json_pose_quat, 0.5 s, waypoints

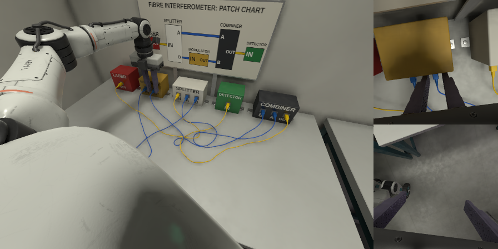R 283 -542 233, 0 0 -100, 0 -100 0, 128. L 460 622 58, 4 2 -100, 44 -90 0, 27. Base. Head 45 45. Camera 128 58 455, 50 50 -71, 71 -71 0
{"right": {"position": [0.283, -0.542, 0.233], "rotation": [0.000, 1.000, 0.000, 0.000], "gripper": 0.128}, "left": {"position": [0.460, 0.622, 0.058], "rotation": [0.007, -0.974, -0.227, -0.023], "gripper": 0.027}, "base": [0.000, 0.000, 0.000], "head": [0.787, 0.787]}

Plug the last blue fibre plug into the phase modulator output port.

{"right": {"position": [0.284, -0.542, 0.233]}, "left": {"position": [0.422, 0.588, 0.128], "rotation": [0.008, -0.975, -0.223, -0.026], "gripper": 0.067}}
